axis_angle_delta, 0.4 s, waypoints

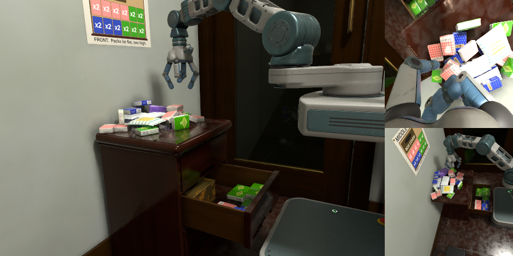R 685 -94 718, 0 3 -100, 97 25 1, 62, tips 0 -41 157, -23 0 97, 0 40 157, 15 0 129. Base. Camera 45 853 793, 52 -83 -23, -85 -52 -4

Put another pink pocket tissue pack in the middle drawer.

position: 4.6 -1.6 0.0; rotation: -0.11 -0.04 -0.99 5.4; gripper: 6.3; index: -0.1 0.0 0.1; middle: 0.0 0.0 0.0; ring: 0.3 0.0 -0.2
base: 0.0 0.0 0.0
